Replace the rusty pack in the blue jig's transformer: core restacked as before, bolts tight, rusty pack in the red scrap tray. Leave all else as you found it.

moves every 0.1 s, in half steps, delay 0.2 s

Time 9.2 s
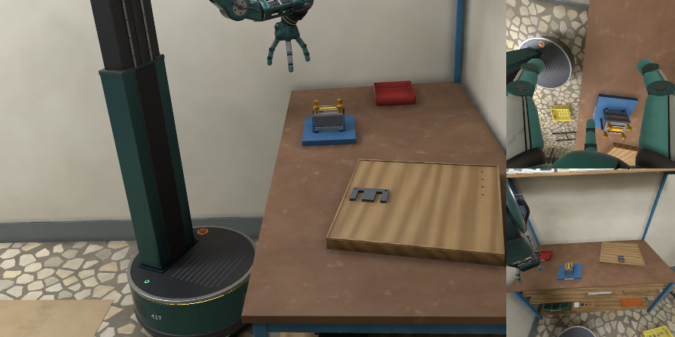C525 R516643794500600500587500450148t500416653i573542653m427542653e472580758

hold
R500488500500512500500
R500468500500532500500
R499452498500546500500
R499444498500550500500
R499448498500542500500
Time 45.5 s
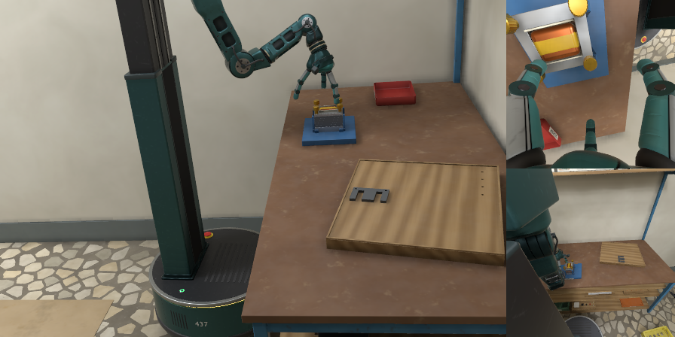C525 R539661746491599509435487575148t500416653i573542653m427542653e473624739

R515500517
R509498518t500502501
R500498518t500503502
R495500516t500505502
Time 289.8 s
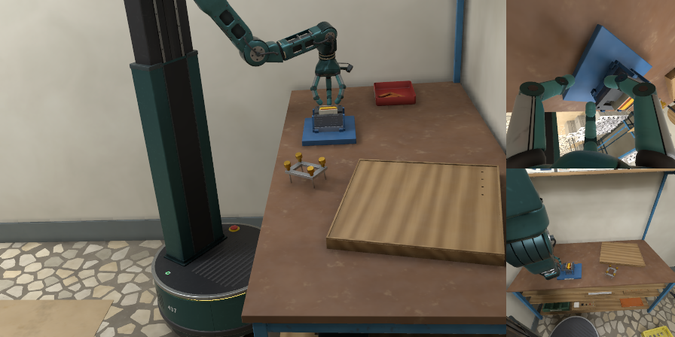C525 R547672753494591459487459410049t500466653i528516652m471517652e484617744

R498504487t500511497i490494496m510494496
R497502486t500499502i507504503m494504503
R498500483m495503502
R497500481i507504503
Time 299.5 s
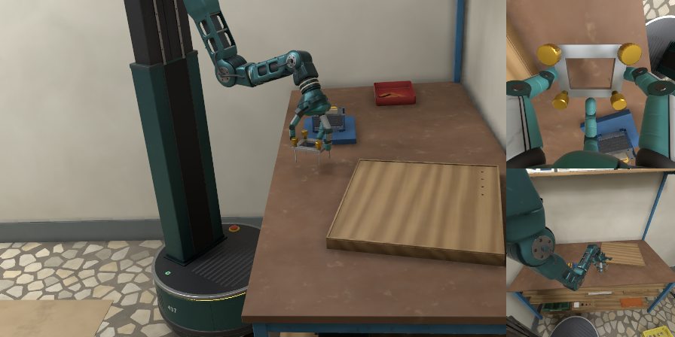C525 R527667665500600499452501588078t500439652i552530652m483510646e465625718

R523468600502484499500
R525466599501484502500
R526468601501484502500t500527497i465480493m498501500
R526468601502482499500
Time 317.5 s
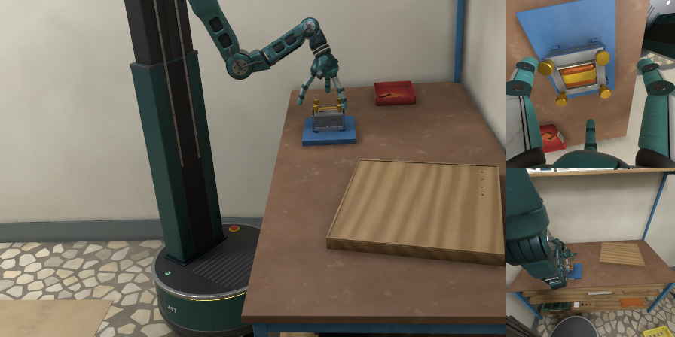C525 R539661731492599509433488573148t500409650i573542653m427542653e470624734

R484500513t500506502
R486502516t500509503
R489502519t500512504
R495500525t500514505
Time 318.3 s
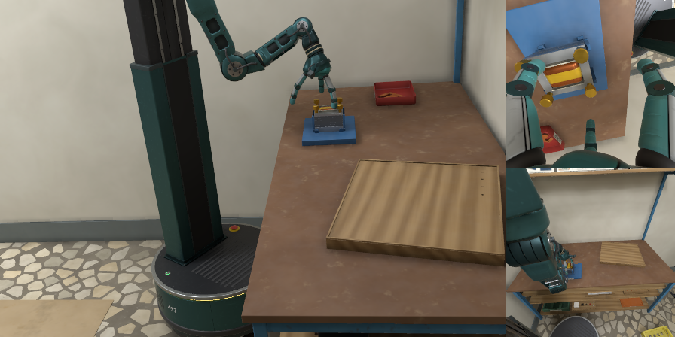C525 R535661736492599509434488575148t500421654i573542653m427542653e467625736

R516500501t500494498
R515500495
R515498490
R515500486t500494498
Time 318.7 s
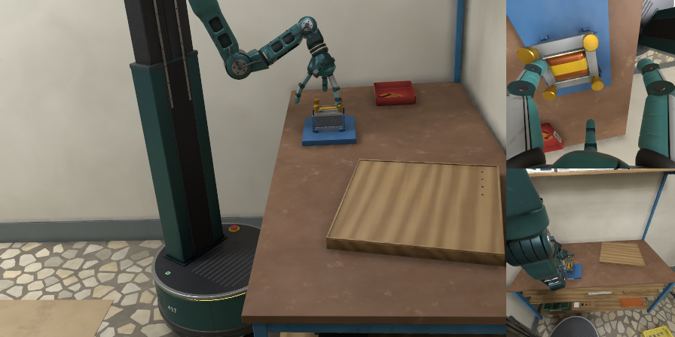C525 R539661737492599509434487574148t500421654i573542653m427542653e470624736

R512500480t500492497
R505500475t500490497
R500500473t500489496
R491500473t500489496
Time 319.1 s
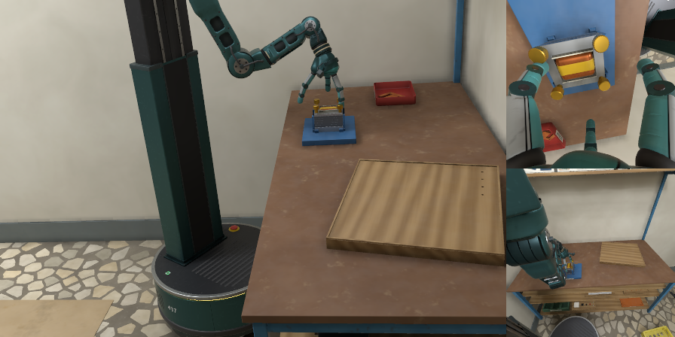C525 R541661735492599510432487573148t500421654i573542653m427542653e472623736

R481500476t500491497
R478500487t500498499
R479500495t500502501
R481500503t500504502
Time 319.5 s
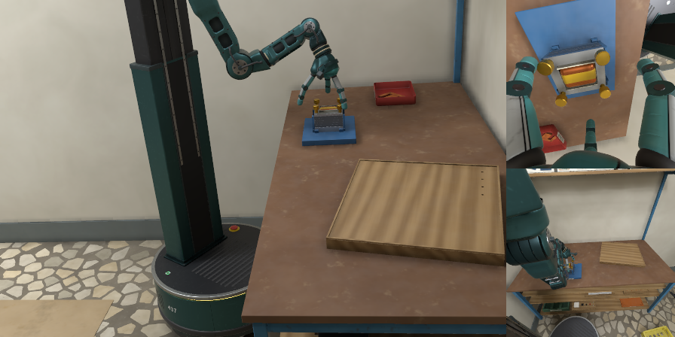C525 R539661731492599509433488573148t500408650i573542653m427542653e470624734

R483500511t500506502
R486502516t500508503
R489500519t500511504
R494498523t500514505
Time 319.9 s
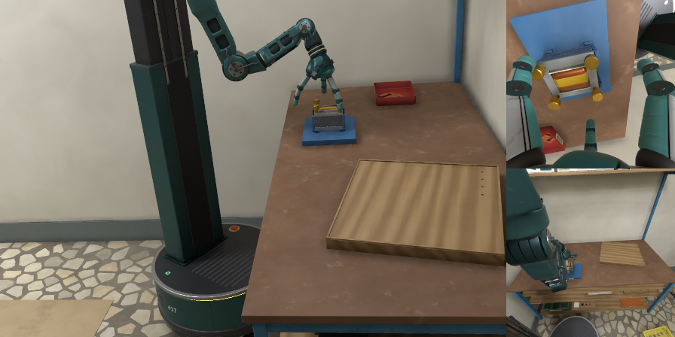C525 R536661732492599509434488574148t500405648i573542653m427542653e467625735

R500500527t500514505
R511500526t500512504
R518500522
R519502511t500498500
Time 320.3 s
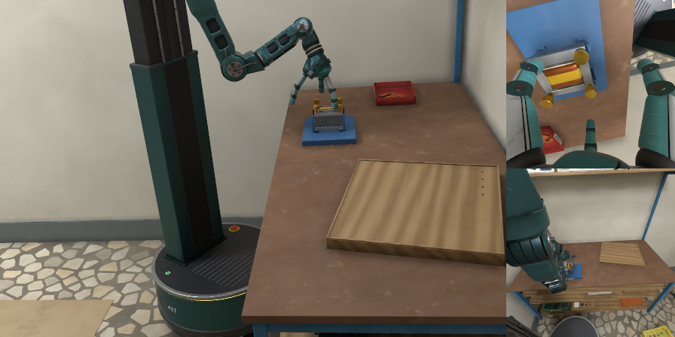C525 R535661736492599509435488575148t500420653i573542653m427542653e467625736

R518500500t500494499
R515500495
R516498492t500496499
R515500486t500493498
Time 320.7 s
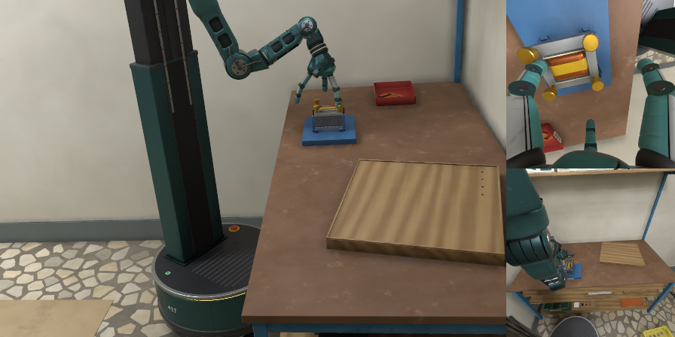C525 R539661737492599509434487574148t500421654i573542653m427542653e470624736

R513500482t500491497
R506500477t500490496
R500500473t500490496
R491500473t500490496
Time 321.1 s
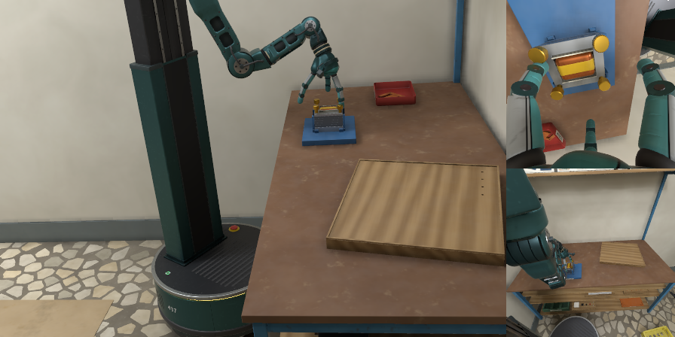C525 R541661735492599510433487573148t500420654i573542653m427542653e472623736

R482500478t500492497
R479500486
R479500495t500502500
R481500503t500504501
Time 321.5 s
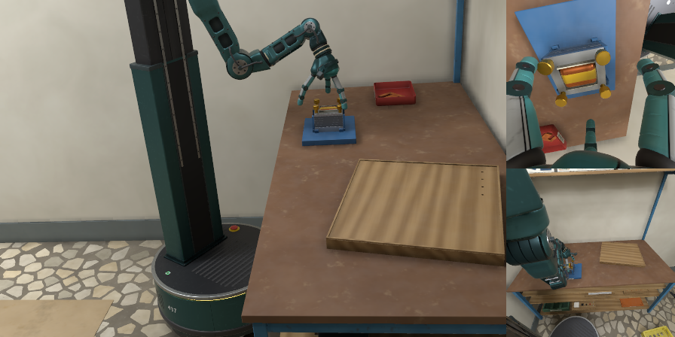C525 R539661731492599509433488573148t500408650i573542653m427542653e470624734

R482500509t500506502
R485500514t500509503
R488500520t500511504
R494500523t500513505
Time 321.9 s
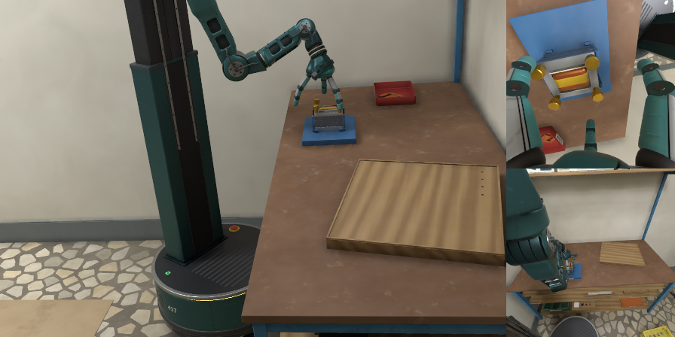C525 R536661731492599509434488574148t500406648i573542653m427542653e467625734

R500500527t500513505
R511500526t500510504
R517500521
R519500511t500498500
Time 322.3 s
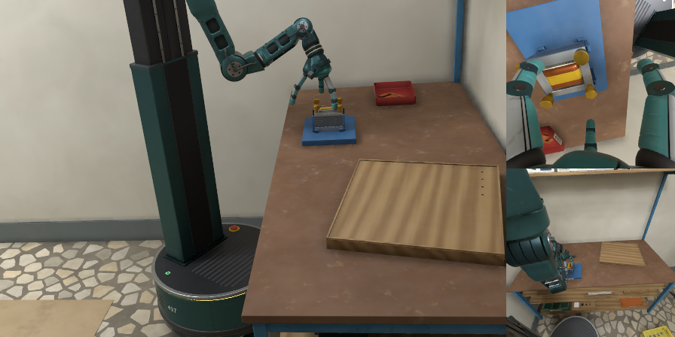C525 R535661736492599509435488575148t500420653i573542653m427542653e467625736

R517500503t500495499
R516500496t500495499
R516498492t500496499
R516500487t500494498
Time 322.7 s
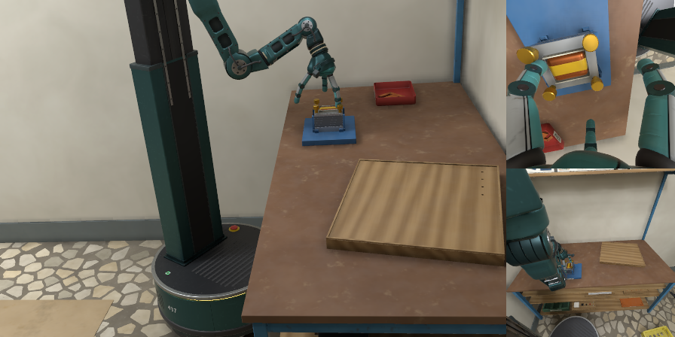C525 R539661737492599509434487574148t500421654i573542653m427542653e470624736

R513500482t500491497
R506500477t500490496
R500500473t500489496
R493500472t500488495
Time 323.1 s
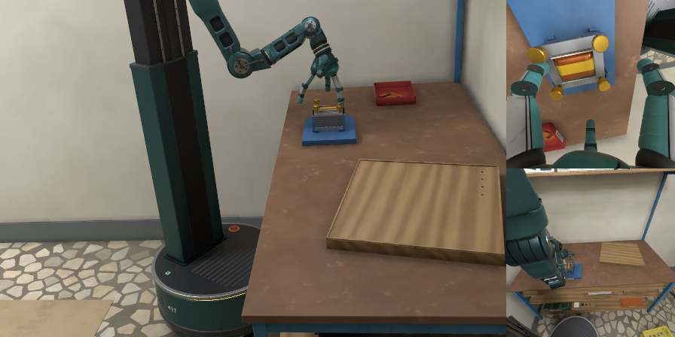C525 R541661736492599510433487573148t500422655i573542653m427542653e472623736

R487500473t500486495
R480500474t500485494
R477500476t500485494
R475500481t500487494
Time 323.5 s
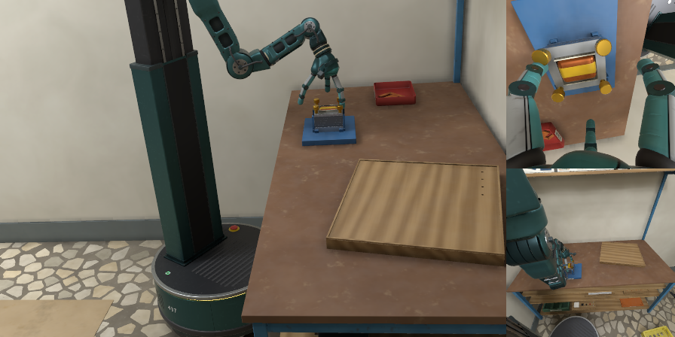C525 R540661734492599510431487571148t500419654i573542653m427542653e470624735

R474500488t500489495
R478500491t500492496
Rt500496498
Rt500498499
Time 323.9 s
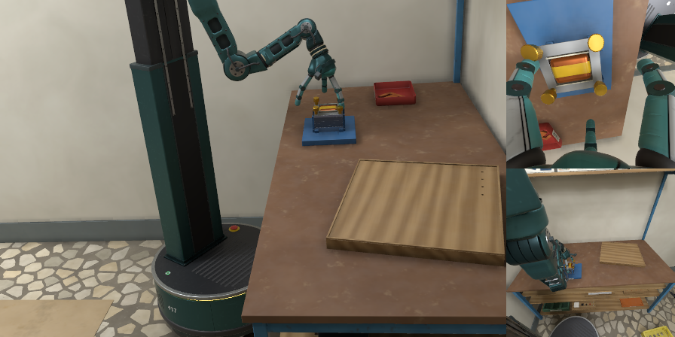C525 R538661734492599511430487570148t500409649i573542653m427542653e468625734

Rt500501500
R486498485t500502501
R484498490t500503502
R479498499t500504502
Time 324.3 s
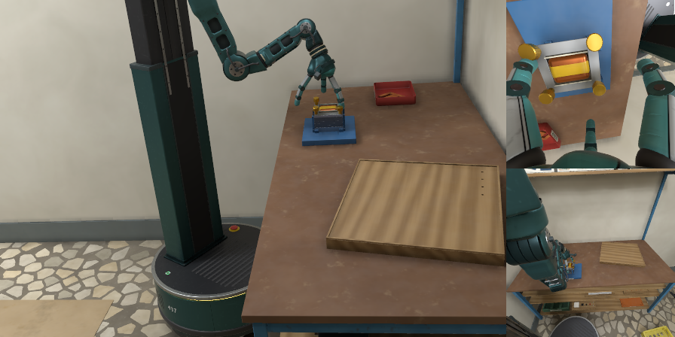C525 R538661734492599511430487570148t500409649i573542653m427542653e467625734

R479498504t500505503
R482500505t500506503
R488500504t500507503
R496502502
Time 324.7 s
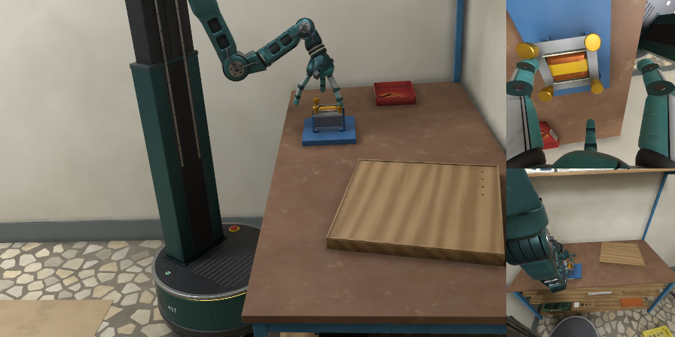C525 R537661736493599510430488570148t500413652i573542653m427542653e467625735

R510500502
R518500504t500499499
R520500504
R519500497t500495498
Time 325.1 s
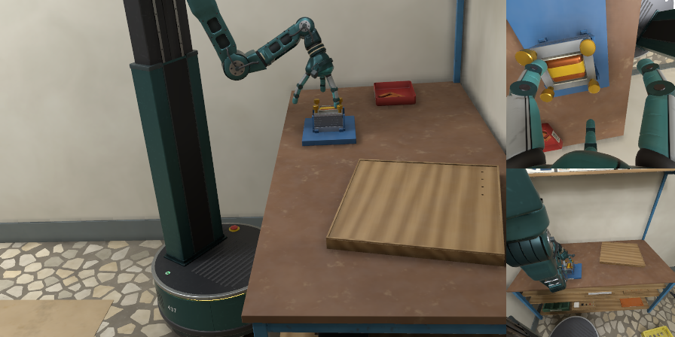C525 R537661737492599509433488574148t500420654i573542653m427542653e469624736

R514500488t500495498
R509500482
R504500478t500494498
R501500475
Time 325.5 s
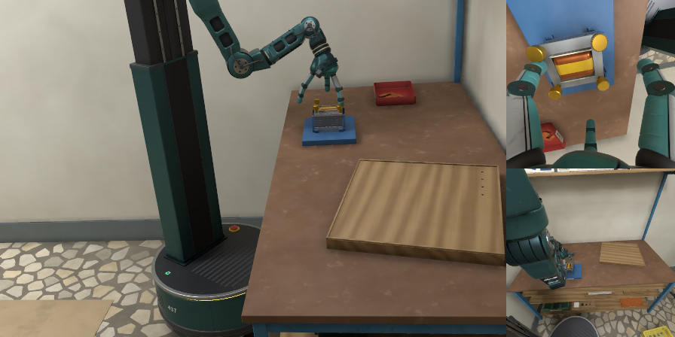C525 R541661736492599510433487573148t500420654i573542653m427542653e472623736

R495500473t500492497
R487500471t500492497
R479500472
R477500480
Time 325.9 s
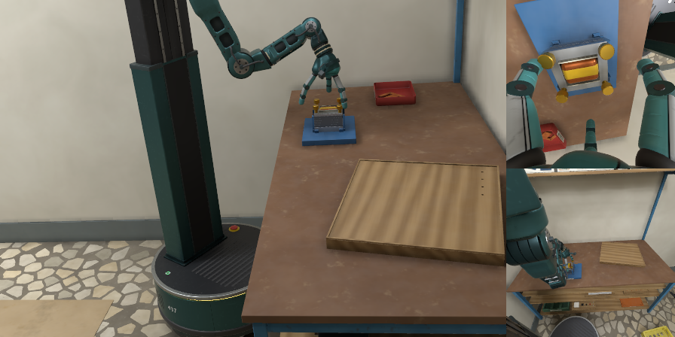C525 R541661732492599509433488573148t500412651i573542653m427542653e471624734

R476500492t500503501
R474500502t500504502
R469500505t500504502
R462498505
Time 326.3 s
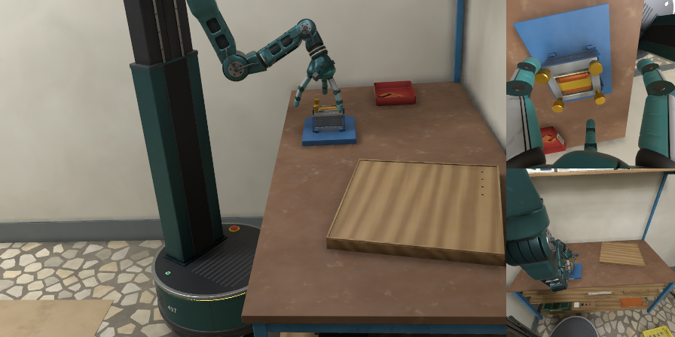C525 R536661729492599509434488574148t500413651i573542653m427542653e467625734

R458498505
R456498506
R458498505
R458498505
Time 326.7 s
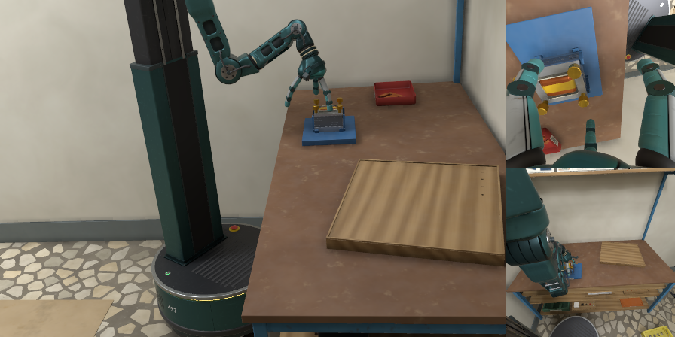C525 R527661731492599509434488574148t500415653i573542653m427542653e459627734

R462498505
R469498505
R473500509
R477500516
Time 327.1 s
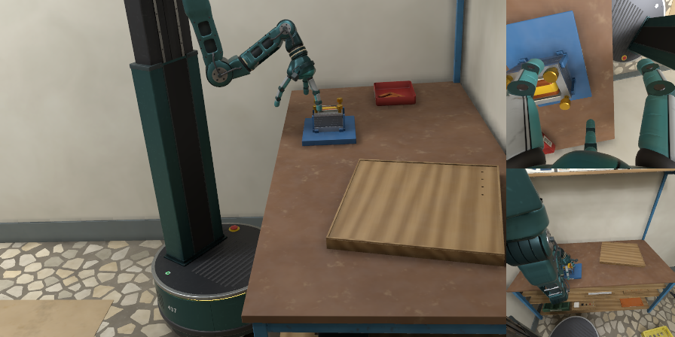C525 R519660732492599509434488574148t500415653i573542653m427542653e452628733

R484500521
R490500525t500503501
R496500524t500505502
R502500526t500506502
